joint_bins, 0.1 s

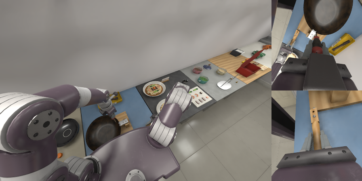R joints 58 58 50 84 37 40 -9, 191 -237 32, -3 76 -65, 100 3 -1, 27. L joints -35 0 27 116 0 37 152, 301 16 310, 0 0 -100, 89 45 0, 31. Torso joints 883. Base. Camera 10 -34 892, 56 -25 -79, -41 -91 0

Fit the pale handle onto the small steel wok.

122 114 130 141 131 126 133 47 128 128 128 128 128 128 128 57 128 128 128 128
